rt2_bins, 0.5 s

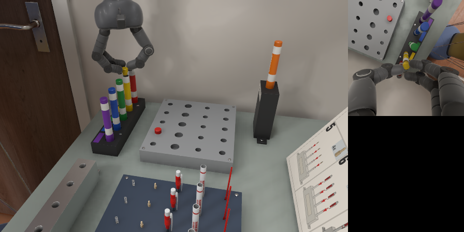R 559 97 114, 0 -1 -100, -100 -9 0, 5, tips 0 -16 159, 15 16 161, -15 7 158. Camera 633 -598 418, 6 83 -55, 100 -8 -1

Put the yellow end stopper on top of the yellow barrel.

0 129 128 118 128 128 128 255 128 128 128 128 128 128 128 128 128
